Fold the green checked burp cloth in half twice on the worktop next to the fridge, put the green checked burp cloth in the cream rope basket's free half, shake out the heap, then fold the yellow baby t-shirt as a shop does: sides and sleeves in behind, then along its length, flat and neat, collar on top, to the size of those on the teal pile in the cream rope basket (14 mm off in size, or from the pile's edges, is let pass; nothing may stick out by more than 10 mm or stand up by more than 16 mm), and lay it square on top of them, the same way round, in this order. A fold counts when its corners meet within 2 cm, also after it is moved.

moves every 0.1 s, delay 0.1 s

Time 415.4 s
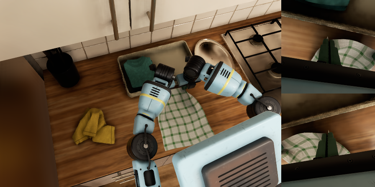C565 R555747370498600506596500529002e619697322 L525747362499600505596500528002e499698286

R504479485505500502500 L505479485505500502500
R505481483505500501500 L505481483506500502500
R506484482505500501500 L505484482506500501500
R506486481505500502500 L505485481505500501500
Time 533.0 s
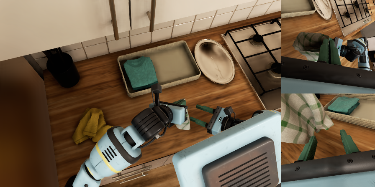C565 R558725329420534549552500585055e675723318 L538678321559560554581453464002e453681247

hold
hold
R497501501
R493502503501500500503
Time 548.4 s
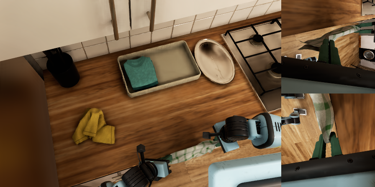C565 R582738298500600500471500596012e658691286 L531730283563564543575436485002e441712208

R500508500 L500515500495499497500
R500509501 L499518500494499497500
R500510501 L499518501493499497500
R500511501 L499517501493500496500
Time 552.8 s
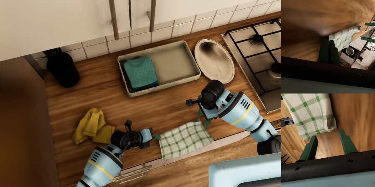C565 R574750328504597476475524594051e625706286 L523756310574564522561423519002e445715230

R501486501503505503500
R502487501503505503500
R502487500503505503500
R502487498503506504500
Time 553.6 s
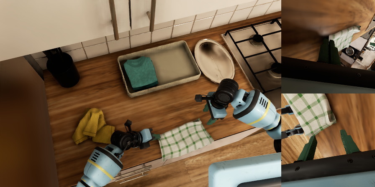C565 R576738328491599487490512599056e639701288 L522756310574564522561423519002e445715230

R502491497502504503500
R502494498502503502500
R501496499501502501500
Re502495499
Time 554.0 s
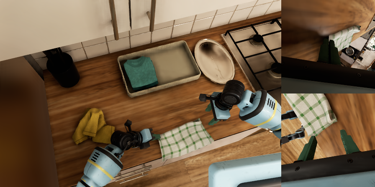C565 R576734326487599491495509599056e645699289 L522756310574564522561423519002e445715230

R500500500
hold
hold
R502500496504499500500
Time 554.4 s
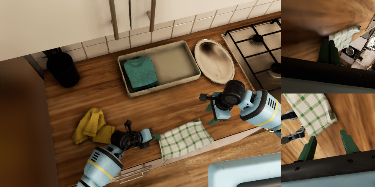C565 R576734326487599491496509600056e645698289 L522756310574564522561423519002e445716230

R505501491508498501497
R508501485511497501500
R509501482514497501500
R508501481516496501500
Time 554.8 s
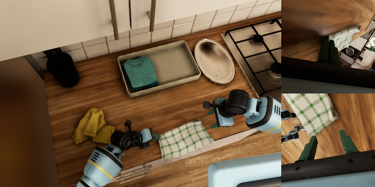C565 R579734322486599504492495600053e654698289 L522756310574564522561423519002e445716230

R507502482516496502496
R506502482515496502500
R506503482515496501500
R505506482515496501500
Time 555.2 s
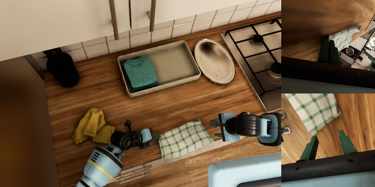C565 R582735314482595527487470595049e666697287 L522756310574564522561423519002e445716230

R504509481515496501497e514498496
R503513481515496501500e511499497
R502516482516496501500
R501519483516496501500
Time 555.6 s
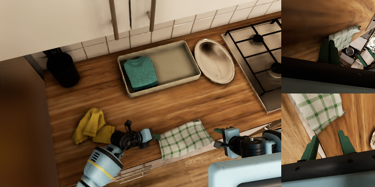C565 R584739305479585548483448584046e672697285 L522756310574564522561423519002e445715230

R501520485515497501495
R500520487515497501500
R499519489515496501496
R498518492514496501500
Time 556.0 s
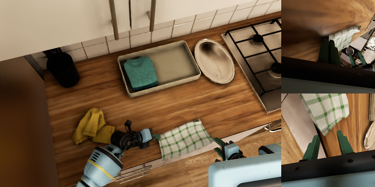C565 R584748299474571565480430568037e672701286 L522756310574564522561423519002e445715230

R497516494512497501500
R498512496510498501500
R498509497507498500500
R499505499503499500500
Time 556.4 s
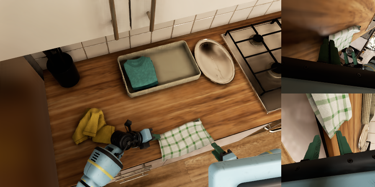C565 R583754296470559575479419555037e668707288 L522756310574564522561423519002e445715230

hold
hold
R500501502500500500497
R499502505e501497500
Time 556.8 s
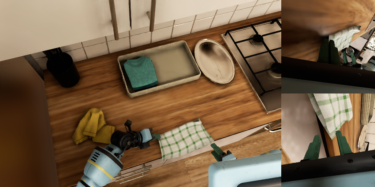C565 R583755296469557576479418553036e668708288 L522756310574564522561423519002e445715230

R499503507
R498503508
R498503509
R498502508500500500496
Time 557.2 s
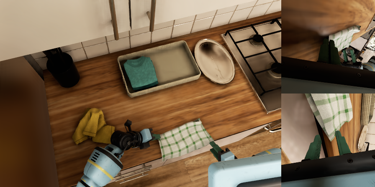C565 R582756300469557576479418553034e668707288 L522756310574564522561423519002e445716230

R498501508
R498500509
R497499508
R497499506
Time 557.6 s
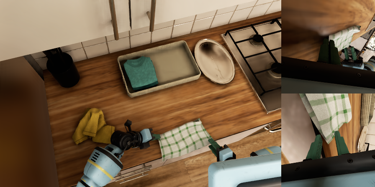C565 R581757303469557576479418553030e669708288 L522756310574564522561423519002e445716230

R498498504
R499498503500500500497
hold
hold
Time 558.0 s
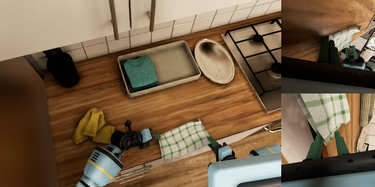C565 R580756305469557576479418553030e669707288 L522756310574564522561423519002e445716230

hold
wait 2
R501501499500501500493
R501502498
R501503498500500500492
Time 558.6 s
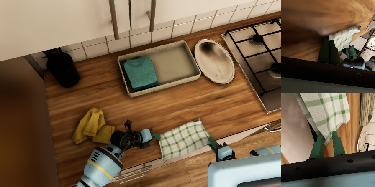C565 R581756305470557576479418553020e668708288 L522756310574564522561423519002e445716230

R501503498
R501504497500500500495
R501504497
R501503498500500499497
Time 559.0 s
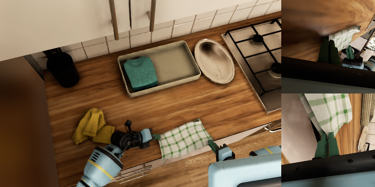C565 R581758304470557576479418553005e668709288 L522756310574564522561423519002e445716230

hold
R500500500500500500500
hold
R500500500500500500497
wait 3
R500499500
R501497501
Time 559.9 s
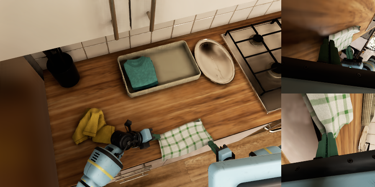C565 R581758303470557576479418553002e668709288 L522756310574564522561423519002e445716230

R503496501500499501500
R504496502
R505497502
R505498502
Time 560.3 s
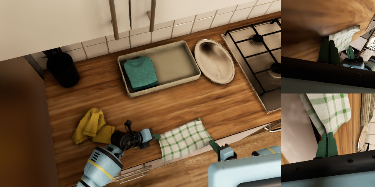C565 R582757304469557576479418553002e670708288 L522756310574564522561423519002e445716230

R506499502
R506499503
R506500503e507495498
R506500502 Le500495501
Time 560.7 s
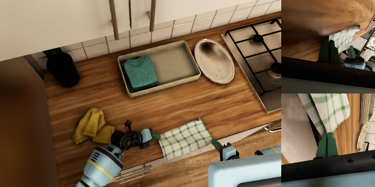C565 R585756305469557576479418553002e674708287 L522756310574564522561423519002e445716230

R505499501
R503499501
R502501501
hold
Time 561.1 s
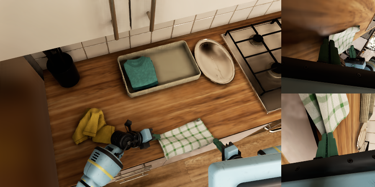C565 R587756306469557576479418553002e676706286 L522756310574564522561423519002e445714230

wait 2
R500498502500501499510
R499496503500501499518
hold
R499499499500500500509
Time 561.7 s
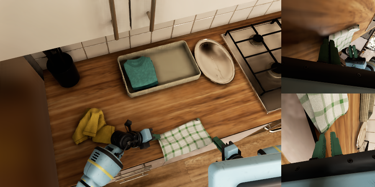C565 R587755306470557576479418553019e675705286 L522756310574564522561423519002e445714230

R500502497
R500504494500500500504
R499506488
R497505482500500500506
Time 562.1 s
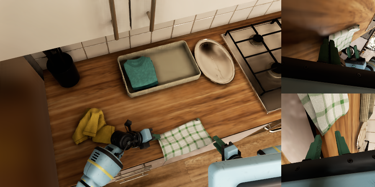C565 R587756305470558576479418553032e675706286 L522756310574564522561423519002e445714230

R491505480501499501500
R484504480502497501504
R477503481503496501500
R472502483504495502504
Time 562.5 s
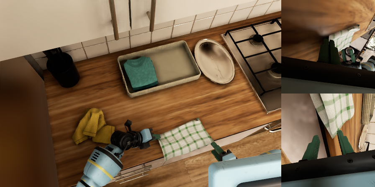C565 R583758297468556576478417552042e668709288 L522756310574564522561423519002e445714230

R469502484504495502500e464506504
R467502485504495502503e464505503
R465501486504495502500e465506502
R466501488504495502504e467506500
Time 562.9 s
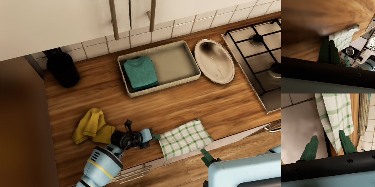C565 R570759289461550577477414545049e653712290 L522756310574564522561423519002e445714230

R466501489504495503500e468505498
R467501490504494503503
R467502491504494502500
R468502491504495502500
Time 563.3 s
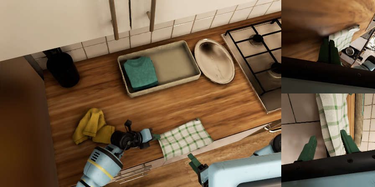C565 R555759284453544576477410538056e638715290 L522756310574564522561423519002e445714230

R470501492503495502500
R475500493502496501504e480500495
R481500495502497501500e484497496
R487500497502498501500e490501497
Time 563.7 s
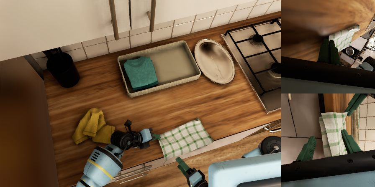C565 R543760281447540575477408533060e628717287 L522756310574564522561423519002e445714230

R493500499e496502499
Re499500500
R500500500
hold
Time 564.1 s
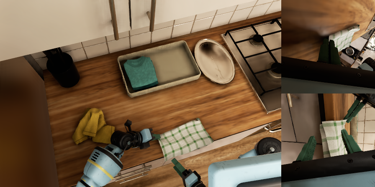C565 R538760280445538575477407530060e625717286 L522756310574564522561423519002e445714230

hold
L499500502
L499501504
L498501505
L498501506
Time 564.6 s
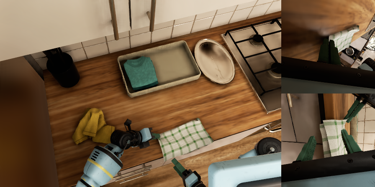C565 R538760280445538575477407530060e625717286 L522756311574564522561423519002e445714231

L498501506
L498500505501500501500
L498500504
L499500503
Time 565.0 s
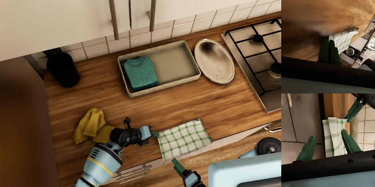C565 R538760280445538575477407530060e625717286 L521756314573564522562423518002e445714233

hold
hold
hold
Re506515501
Re511531501
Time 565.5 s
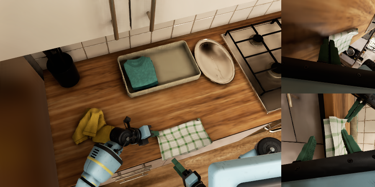C565 R538760280445538575477407530060e625717286 L521756314573564522562423518002e446714233

R500501500e511537499 L500501501
R500501499e509538496
Re509538494
R500500500500499500500e509537492
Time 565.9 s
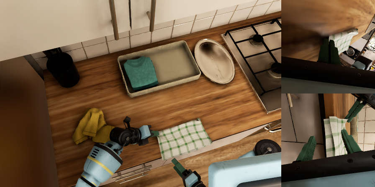C565 R538760280445538575477407530060e629732286 L521756314573564522562423518002e446714233

R500501500e508536490
Re506535487
Re504534485
R500500499e503534483
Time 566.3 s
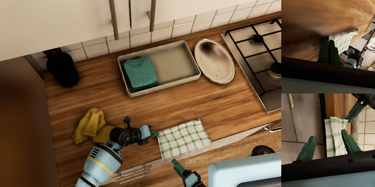C565 R538760280445538574477408530060e633748281 L521756314573564522562423518002e446714233

R499500499e502534481
Re501530480
R496502501502501501500
R492504501503501502500
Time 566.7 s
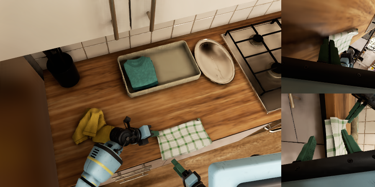C565 R538760280445538574477407530060e634762274 L521756314573564522562423518002e446714233

R488504502504502503500
R487504504504503503500
R487504505504503503500
R487502507504503504500
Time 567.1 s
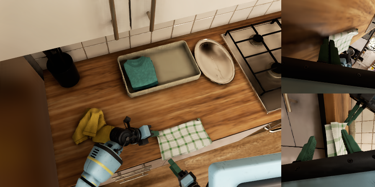C565 R534761281446533577481405526060e630764271 L521756314573564522562423518002e446714233

R489501509503502503500
R490500509502501501500
R491498510
R493498510
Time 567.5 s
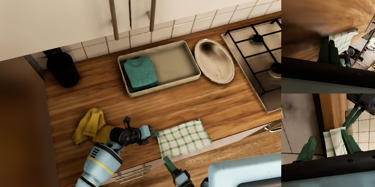C565 R529762284448526581486404522060e627763270 L521756314573564522562423518002e446714233

R495499508
R497498505500500500497
R498497503
R499497501500500500495
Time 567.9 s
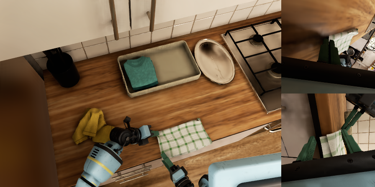C565 R526761288448526581486403522060e626762271 L521756314573564522562423518002e446714233

R500496499
R500496498500500500496
R501497497
R501497496500500500495
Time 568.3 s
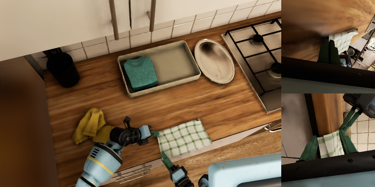C565 R526760288448526581486403522051e625762271 L521756314573564522562423518002e446714233

R502497495
R502497495500500500495
R501496496
R501495497500500500494
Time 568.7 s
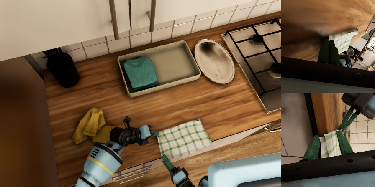C565 R526758286448526581486403522041e625762270 L521756314573564522562423518002e446714233

R501495498
R501495499
R500496500
R499498502500500500496
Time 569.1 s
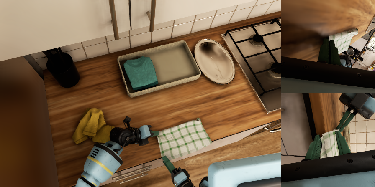C565 R527756285448526581486403522035e624761271 L521756314573564522562423518002e446714233

R499499504
R498499505
R499499505
R499500504
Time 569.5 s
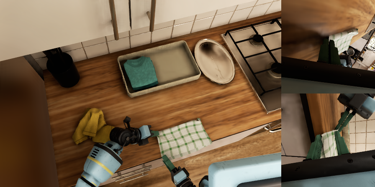C565 R526755286448526581486403522031e624761271 L521756314573564522562423518002e446714233

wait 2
R500500500
hold
R500500500500500500492
R500502500
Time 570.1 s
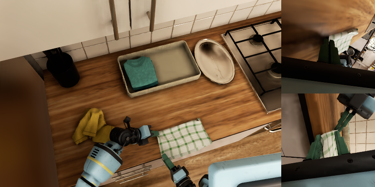C565 R526755287448526581486403522031e624761271 L521756314573564522562423518002e446714233

R500504500500500501492
R501505500
R501505499500500500493
R501504499
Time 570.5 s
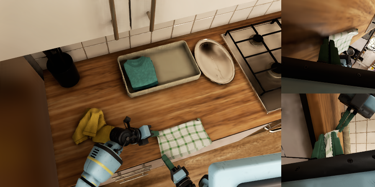C565 R526756287448526581487403522016e625762271 L521756314573564522562423518002e446714233

R500503499500500500497
R500502499
R500502499500500500497
hold
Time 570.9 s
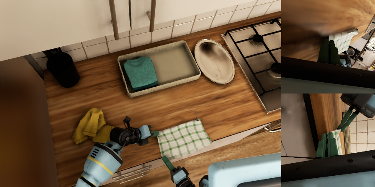C565 R527758287448526581487403522002e625762270 L521756314573564522562423518002e446714233

hold
hold
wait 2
R500498501499501503500 L500499500499500502500
R501497501498502507500 L501497500498500504500
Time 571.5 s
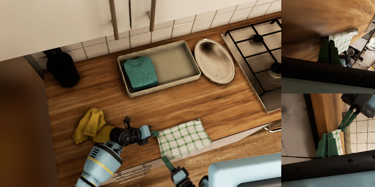C565 R527758287448526581487403522002e625762270 L521756314573565522562424518002e446714233

R502495500496503512500 L502495500498500506500
R502494500495504514500e501508494 L502493500498500508500
R502493501495505515500e500508494 L502492501498500509500
R502494501495505516500e500509492 L503493501497500509500
